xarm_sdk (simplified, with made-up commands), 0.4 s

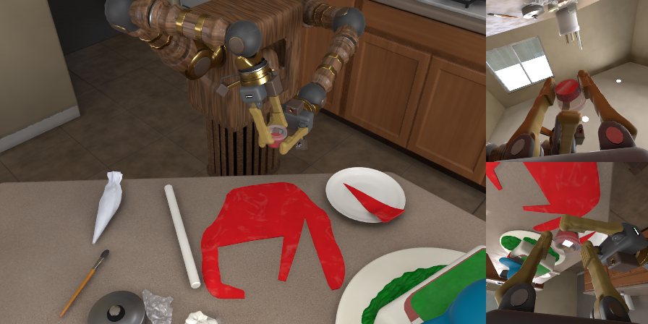R 470 -359 243, 34 9 -94, -26 97 0, 50. L 476 -361 211, 26 -96 0, 96 26 0, 36. Camera 1001 -973 845, -54 53 -65, 71 71 -1
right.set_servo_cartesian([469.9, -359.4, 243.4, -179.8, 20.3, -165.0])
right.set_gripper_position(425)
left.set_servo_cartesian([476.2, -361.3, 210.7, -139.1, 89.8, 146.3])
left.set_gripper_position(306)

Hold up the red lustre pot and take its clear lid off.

right.set_servo_cartesian([469.5, -358.9, 272.3, -179.7, 20.3, -165.0])
right.set_gripper_position(376)
left.set_servo_cartesian([476.3, -360.8, 209.3, -105.2, 90.0, 180.1])
left.set_gripper_position(223)
